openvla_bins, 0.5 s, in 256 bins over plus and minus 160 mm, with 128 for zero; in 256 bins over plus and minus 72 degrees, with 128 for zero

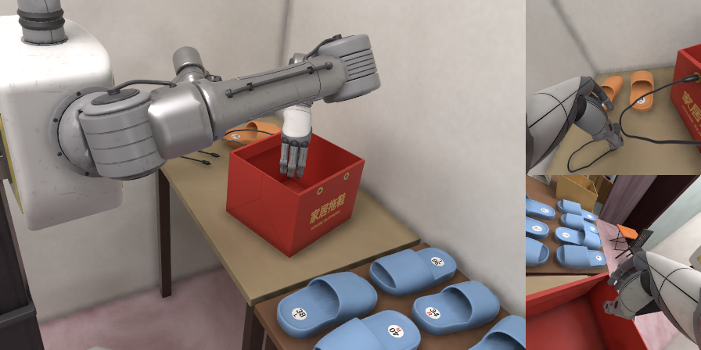R 81 -20 1150, -9 83 55, -15 54 -83, 32, tips 15 27 134, 25 75 135, 6 75 135, -11 75 131. L -115 -164 1443, 11 89 45, -46 45 -77, 16, tips 16 -28 122, 18 -74 123, 7 -47 80, -11 -43 71. Base. Camera 1619, 9 -83 -55

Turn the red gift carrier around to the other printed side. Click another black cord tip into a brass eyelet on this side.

74 105 153 121 187 166 79 128 128 128 128 128 128 128 128 128 128 128 128 97 136 201 130 119 125 40 128 128 128 128 128 128 128 128 128 128 128 128 128 128 128
